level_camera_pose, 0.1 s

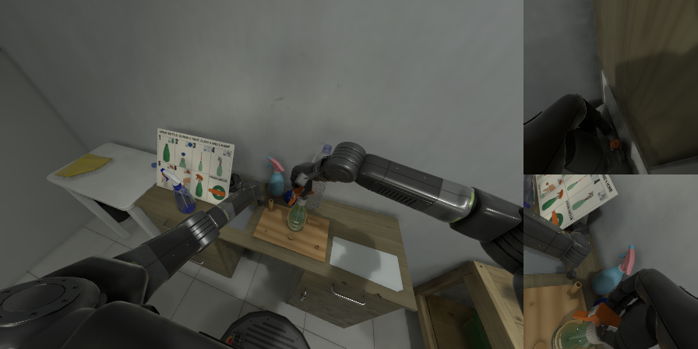R 126 447 388, 0 100 0, -45 0 89, 17, tips 15 31 124, 20 63 125, 4 62 125, -12 59 121, -28 60 109. L -183 669 599, -85 52 9, -13 -4 -99, 4, tips 15 -32 125, 16 -59 126, 7 -44 67, -10 -41 60, -21 -41 54. Base. Head 17 43. Camera 688, 0 69 72, 100 0 0
R532612347500600500455500589017t500500500i500500500m500500500r500500500l500500500 L454667400415552509487496401004t500500500i500500500m500500500r500500500l500500500 B500500500 E500500

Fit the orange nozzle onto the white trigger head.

R532612347500600500455500589002t500534485i501480493m500489495r501494498 L456666400415552509487496401000t500494499i501506498
